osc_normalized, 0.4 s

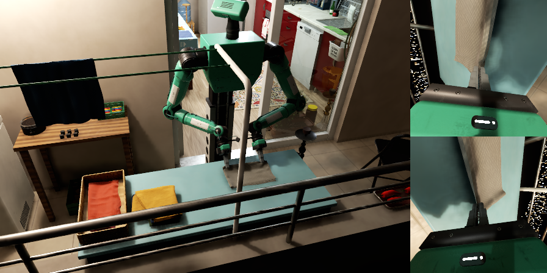R 389 -106 830, 71 0 -70, 70 0 71, 3. L 392 110 830, 70 0 -71, -71 2 -70, 4. Base. Camera 1685 -582 2013, -79 21 -58, 25 97 1

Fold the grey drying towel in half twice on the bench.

[-0.009, 0.000, -0.017, 0.000, 0.000, 0.000, 0.90, -0.010, 0.001, -0.017, 0.000, 0.000, 0.000, 0.89, 0.000, 0.000, 0.000]
